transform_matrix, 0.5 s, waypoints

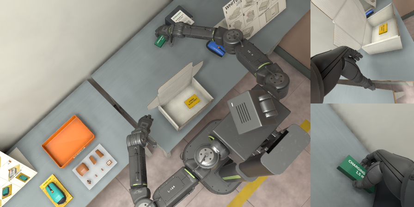R 722 -161 15, 10 2 -99, 97 24 10, 42, tips 12 9 105, 17 63 106, 3 63 106, -11 63 102, -23 62 92. L 366 272 132, 0 0 -100, -50 86 0, 78, tips 13 6 105, 18 -85 105, 3 -85 105, -10 -85 103, -23 -84 88. Base. Camera 86 374 1540, 24 -14 -96, -70 -71 -7
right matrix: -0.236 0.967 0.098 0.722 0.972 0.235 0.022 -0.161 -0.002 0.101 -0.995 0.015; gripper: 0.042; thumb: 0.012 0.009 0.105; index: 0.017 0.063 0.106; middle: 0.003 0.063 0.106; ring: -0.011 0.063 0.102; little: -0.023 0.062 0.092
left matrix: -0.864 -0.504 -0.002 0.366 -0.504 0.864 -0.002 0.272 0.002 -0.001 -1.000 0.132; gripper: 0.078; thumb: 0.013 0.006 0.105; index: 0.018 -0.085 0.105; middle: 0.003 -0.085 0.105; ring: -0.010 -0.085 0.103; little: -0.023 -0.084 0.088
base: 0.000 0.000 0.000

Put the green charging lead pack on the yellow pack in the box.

right matrix: -0.236 0.967 0.101 0.722 0.972 0.235 0.023 -0.161 -0.001 0.103 -0.995 0.015; gripper: 0.026; thumb: 0.013 0.030 0.102; index: 0.017 0.053 0.104; middle: 0.003 0.058 0.104; ring: -0.011 0.059 0.102; little: -0.023 0.059 0.092
left matrix: -0.864 -0.504 -0.002 0.367 -0.504 0.864 -0.001 0.272 0.002 0.000 -1.000 0.132
